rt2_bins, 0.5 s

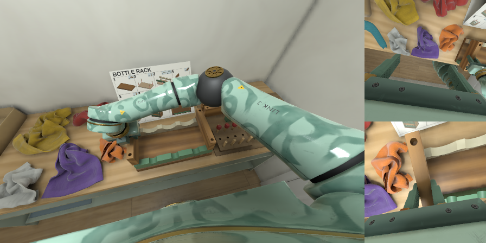R 417 146 146, 29 1 -96, 4 -100 0, 26. L 450 458 419, 0 0 -100, 0 -100 0, 110. Base. Camera 123 -14 595, 59 -12 -80, -20 -98 0

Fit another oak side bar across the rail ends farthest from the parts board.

0 128 127 118 128 127 126 255 128 128 128 128 128 128 0 128 128 128
